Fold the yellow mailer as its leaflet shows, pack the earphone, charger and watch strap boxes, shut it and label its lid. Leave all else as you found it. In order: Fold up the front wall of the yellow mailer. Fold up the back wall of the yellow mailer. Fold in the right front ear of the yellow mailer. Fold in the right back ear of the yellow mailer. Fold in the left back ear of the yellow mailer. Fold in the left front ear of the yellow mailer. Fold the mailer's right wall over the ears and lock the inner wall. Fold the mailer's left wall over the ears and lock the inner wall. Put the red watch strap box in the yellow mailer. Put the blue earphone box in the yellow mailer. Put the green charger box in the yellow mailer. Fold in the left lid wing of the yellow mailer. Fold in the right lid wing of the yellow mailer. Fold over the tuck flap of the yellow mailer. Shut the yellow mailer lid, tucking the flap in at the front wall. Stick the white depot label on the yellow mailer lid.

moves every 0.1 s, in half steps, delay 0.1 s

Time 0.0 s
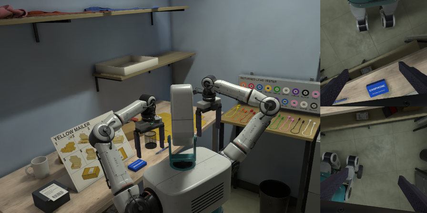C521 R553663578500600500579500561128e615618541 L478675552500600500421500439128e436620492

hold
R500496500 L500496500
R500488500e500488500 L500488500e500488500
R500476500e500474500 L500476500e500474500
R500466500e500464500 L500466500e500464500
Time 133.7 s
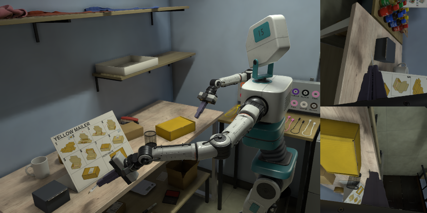C521 R547682671446571455564500423000e651633734 L423684505420558515443419511000e552640497

Re500494500 L537490533500500508500e510370496
L537498545500500510500e492354524
L535502535498498506500e492404526
L529490534498498506500e520484490
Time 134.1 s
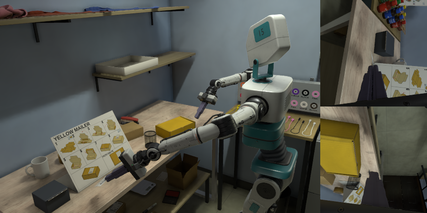C521 R547682671446571455564499423000e651632734 L431683512417554513447416511000e554613496

L535494539500498506500e539522465
L537484551500498512500e539524465
L537476555500498514500
L547476565500498516500e536510475
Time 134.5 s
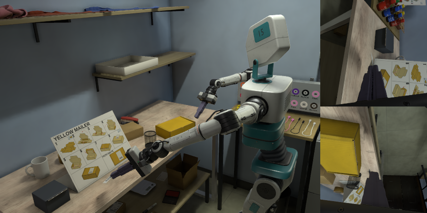C521 R547681671446571455564500423000e651632734 L436682517416553512448415512000e558613493

L559478571498496516500e528504484
R504500496 L565482577496496516500e518502490
R508498494 L567480583498498516500
R484500512 L561484589500500512500
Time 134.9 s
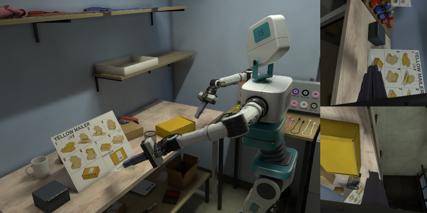C521 R548682670446571455564500423000e652632734 L449678533410542509459410512000e564614489

R453500533 L554490595500504508500
R437502541 L546494599500504506500
R439500539 L546496601500504506500
R445500537 L548496599500506504500
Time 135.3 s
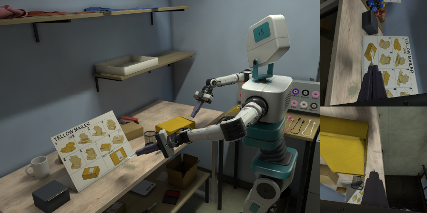C521 R539682676446571454564499423000e646633733 L461675554407535510466407512000e561619490

R445500537 L548492597500506504500
R445500537 L548492599500504506500
R445500537 L548494599500504506500
R445500539 L548494599500504506500
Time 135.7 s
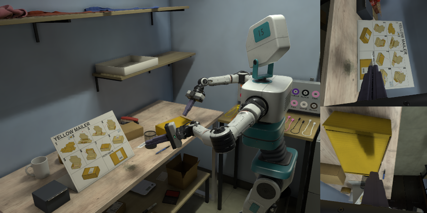C521 R525681685446571454564499423000e635635729 L474673579406531514470405514000e550641499

R443500539 L548492599500504506500e455590575
R439500541 L548494599500504506500e457582587
R435500543502502502500 L548494599500504506500
R460500527 L550494599500504506500
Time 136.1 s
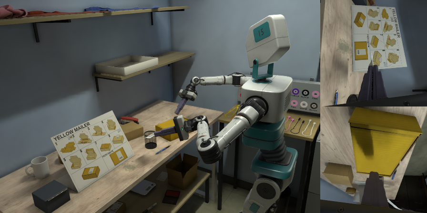C521 R512681694446571454564499423000e622636722 L485671601405527516475404514000e540660518

R494500504 L550494599502506506500
R508498498 L550490599502506506500
R504500500500502500500 L550492599500504506500
L548496599500504506500e496528614
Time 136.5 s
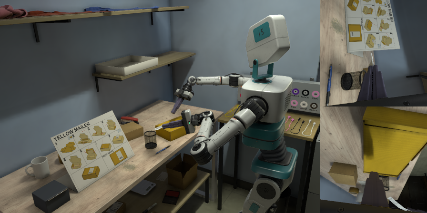C521 R510681695445571455564500423000e622636722 L494670620405523519479403514000e538670537

L550504599500504504500
L550516597
L550526595e542538597
L549530593e565554589
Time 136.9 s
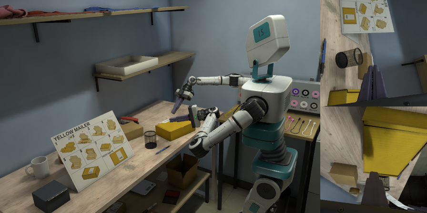C521 R510681695445571455563500423000e622636722 L507672645404520521483403515000e542679568

L549532593e583558583
L549532593e591548579
L549530593e577524577
L549530593
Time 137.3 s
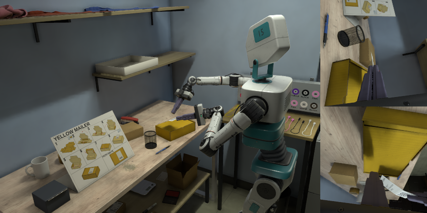C521 R510682695445571455563500423000e622636722 L516678663404521521482403515000e557687582

L547530591
L533520559
L512506522
hold
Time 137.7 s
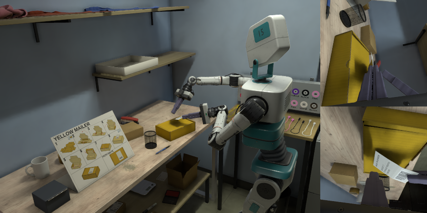C521 R510682696445571455563500423000e622636722 L526684681404520521483403515000e569687597

R500500500
hold
hold
hold
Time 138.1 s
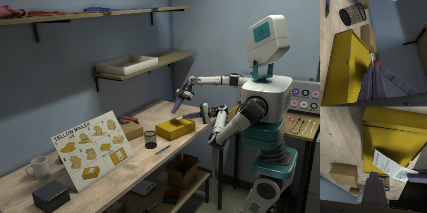C521 R510682695445571455563500423000e622636722 L526683681405521521482403515000e568686597

R498498502 L498500500
hold
hold
hold
R500514500 L498516506
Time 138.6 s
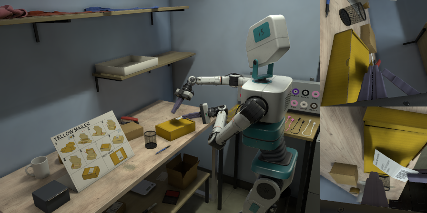C521 R510681696445571455563500423000e622636721 L526684681405521521482403515000e568686597

R498528500 L496530512
R498534500 L498532510
R500532500 L500530502
R502534500 L500532498
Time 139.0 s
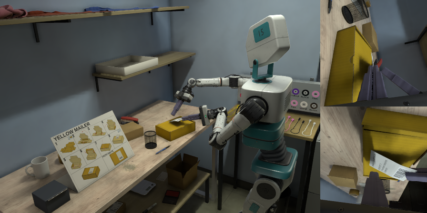C521 R509686696445571455563500423000e621638721 L525688683404520521482403515000e570687597

R500534500 L500530498
R500528500
R500524500 L500502500
R500522500
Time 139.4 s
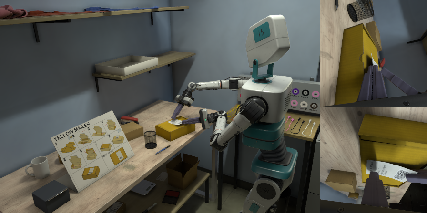C521 R510694696445571455563500423000e621643720 L525694683404520521483403515000e571688596

R500520500 L500498500
R502518500
hold
hold
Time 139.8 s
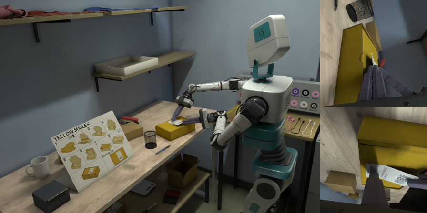C521 R509695695444570455563501423000e621644720 L525694683404520521483403515000e571688596

L500496500500500500514
R504518502 L500492500
hold
hold
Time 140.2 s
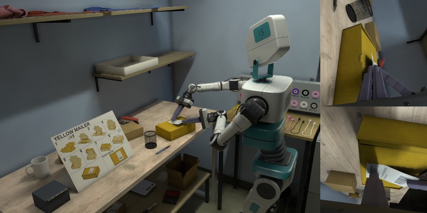C521 R509695696444569455563501423000e622644720 L525693683404520521483403515013e570688596

L498502502
L496502504
L512498492
L532496477
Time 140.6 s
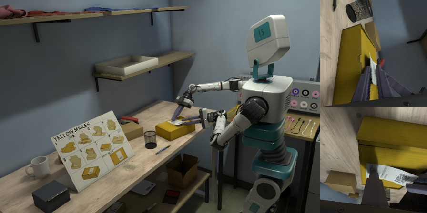C521 R509695696444569455563501423000e622644720 L525693683404520521483403515014e570688596

R502522502 L542500479
L540500481
R500498504 L519486450e507524462
R504472500 L497468410e515544424
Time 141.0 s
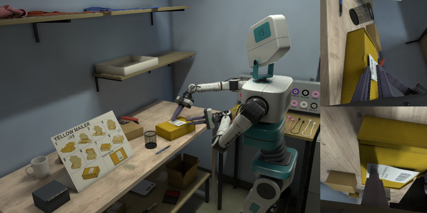C521 R509695696444569455563501423000e621644720 L533692678405520522483403515014e573691594

R524466470 L490460388e537554407
R547488443 L494458392e543544413
R535528459 L497476442e525520456
R510552490 L496498494
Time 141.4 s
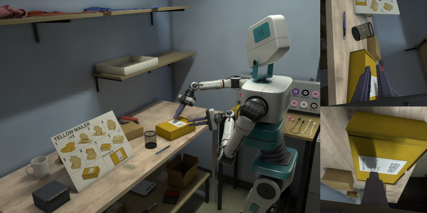C521 R514691690445571456563500422000e626641724 L533684657405521522482403515014e579701576

R496542504 L496506512
R498518506
R500494504
R502470500
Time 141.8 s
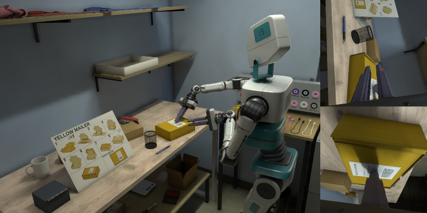C521 R515695689444569455563501422000e627644724 L533684656404520522483403515014e580701575

R524466470e518470516
R549488443
R535526459
R508550490
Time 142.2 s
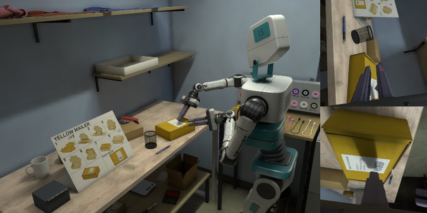C521 R521692681445571456563500422000e632640727 L533684656404520521483403515014e580701575

R498544502
R502522502
R502480504
R502436504
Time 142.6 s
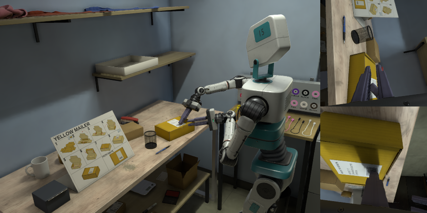C521 R521696681444569455563501422000e632642727 L533684656404520521483403515014e580701575

R498432500
hold
hold
hold
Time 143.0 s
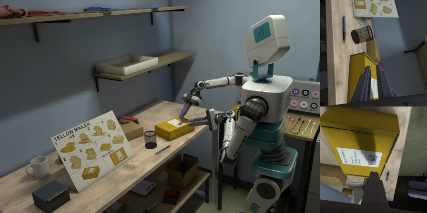C521 R522686681445571455563500423000e632637727 L533684656404520521483403515014e580701575

hold
R520484512500500500540 L496490488500500500540
R538468523500500500540 L490482476500500498540
R546460527500500500540 L490482472500500500540
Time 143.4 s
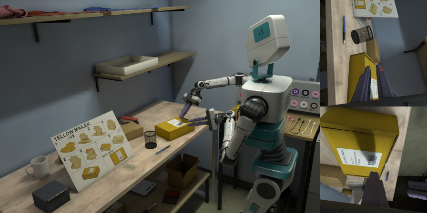C521 R523685682445571455563500423000e634636728 L532683655404520521483403515014e579701575

R546464527500500500540 L490482472500500500540
R546464527500498500540 L490480474500500500540e506506486
R546464527500498500527 L490480474500500500533e520508486
R546464525 L490480472e512506486
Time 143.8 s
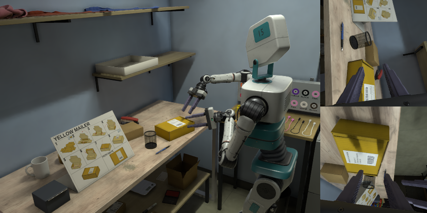C521 R533677688445571455563500423064e644633732 L530679649405521522482403515055e579702571

R542468523 L490482474
R526480516 L494490484
hold
hold
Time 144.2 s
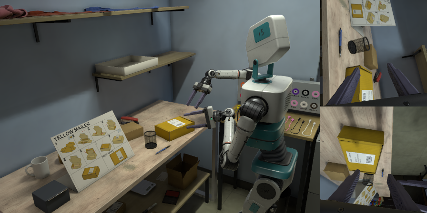C521 R542670693445571455563501423070e653631735 L528675644405521522482403515070e580703568

hold
hold
hold
L500500502
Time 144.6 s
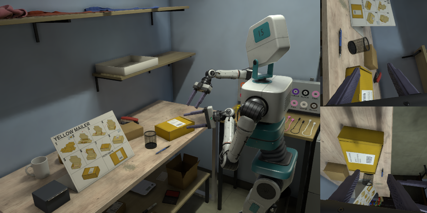C521 R542670693445571455564500423070e653631734 L528675644405521522482403515070e580703568

hold
hold
hold
hold
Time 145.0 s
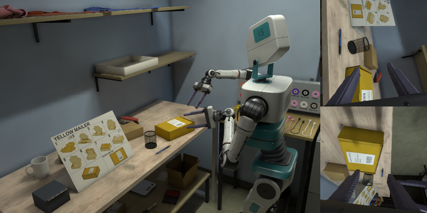C521 R542670693445571455564500423070e653631734 L528675644405521522482403515070e580703568

hold
hold
hold
hold
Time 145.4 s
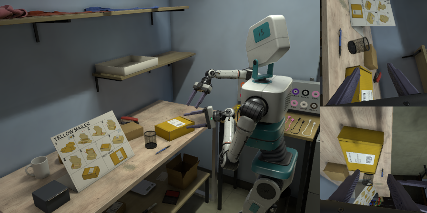C521 R542670693445571455564500423070e653631734 L528675644405521522482403515070e580703568

done
